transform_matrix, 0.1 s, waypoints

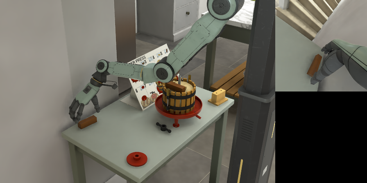R 672 217 62, 12 -1 -99, 17 98 1, 115, tips 19 -12 148, 27 124 150, 5 124 150, -16 125 145. Base. Camera -501 1254 1072, 55 -68 -49, -78 -62 -2
matrix: -0.978 0.174 0.115 0.672 0.174 0.985 -0.014 0.217 -0.116 0.006 -0.993 0.062; gripper: 0.115; thumb: 0.019 -0.012 0.148; index: 0.027 0.124 0.150; middle: 0.005 0.124 0.150; ring: -0.016 0.125 0.145
base: 0.000 0.000 0.000

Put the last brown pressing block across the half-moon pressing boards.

matrix: -0.977 0.179 0.120 0.672 0.178 0.984 -0.016 0.218 -0.121 0.005 -0.993 0.046; thumb: 0.020 -0.012 0.148
